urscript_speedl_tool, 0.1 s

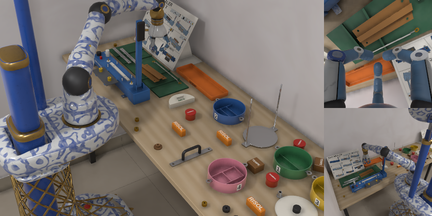R -25 1098 2038, 0 100 -1, 47 1 88, 20, tips 0 -18 133, 15 9 133, -15 9 133. Base. Camera 1245, 0 58 82, 100 0 0

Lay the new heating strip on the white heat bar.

speedl(in_tool([-0.165, 0.040, 0.098, 0.03, -0.01, -1.09]), a=5)
rq_move(219)
set_thumb([0.000, 0.000, 0.000])
set_index([0.000, 0.000, 0.000])
set_middle([0.000, 0.000, 0.000])
set_base([0.000, 0.000, 0.00])
